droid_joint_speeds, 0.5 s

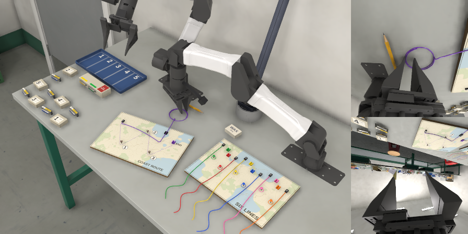R joints -53 -22 107 78 37 -84, 278 -408 227, 74 34 -58, -54 81 -22, 75. L joints 78 65 27 82 85 -24, 168 -177 15, -7 -10 -99, 98 -21 -4, 20. Camera 958 584 951, -52 -53 -66, -71 71 -1

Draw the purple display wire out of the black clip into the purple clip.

[0.00, 0.00, 0.00, 0.00, 0.00, 0.00, 0.00, 0.00, -0.13, 0.27, -0.18, 0.00, 0.00, 0.73]
